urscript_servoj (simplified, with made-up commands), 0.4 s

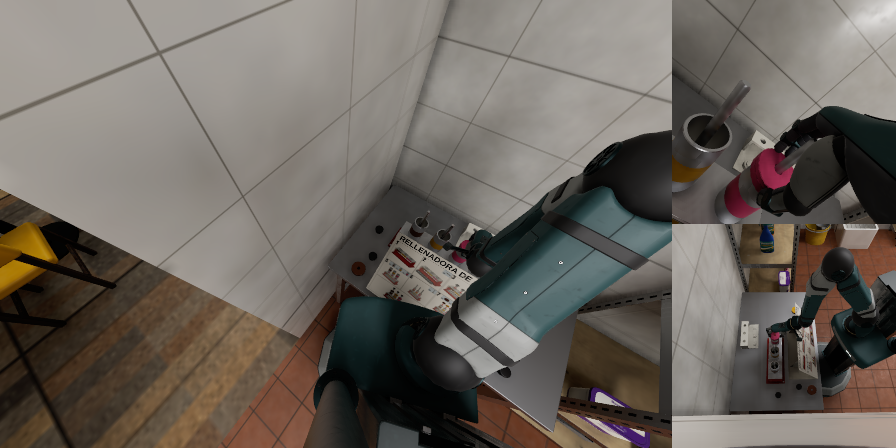R joints 28 31 146 -47 1, 433 -184 220, 20 -10 -98, 85 -47 22, 48, tips 15 14 124, 24 75 125, 6 79 126. Torso joints 755. Base. Camera 5 189 931, 49 12 -86, 24 -97 0
servoj([0.4961, 0.5418, 2.5554, -0.8238, 0.0139])
rq_move(126)
set_thumb([0.015, 0.014, 0.124])
set_index([0.024, 0.075, 0.125])
set_middle([0.006, 0.079, 0.126])
set_torso([0.755])
set_base([0.000, 0.000, 0.0000])

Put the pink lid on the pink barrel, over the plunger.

servoj([0.4956, 0.5462, 2.5539, -0.8246, 0.0141])
rq_move(0)
set_thumb([0.015, -0.008, 0.124])
set_index([0.024, 0.105, 0.124])
set_middle([0.006, 0.103, 0.125])
set_base([0.000, 0.000, 0.0001])
